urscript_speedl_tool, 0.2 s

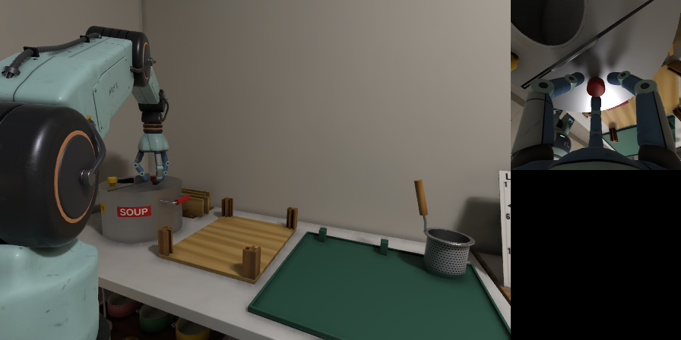R -331 194 898, -1 100 1, 99 1 10, 40, tips 0 -29 146, 24 14 147, -24 14 146. Base. Camera 1200, 0 17 98, 100 -3 0

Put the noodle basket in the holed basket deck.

speedl(in_tool([0.000, 0.000, 0.000, 0.00, 0.00, 0.00]), a=5)
rq_move(183)
set_thumb([0.000, 0.000, 0.000])
set_index([0.000, 0.000, 0.000])
set_middle([0.000, 0.000, 0.000])
set_base([0.000, 0.000, 0.00])
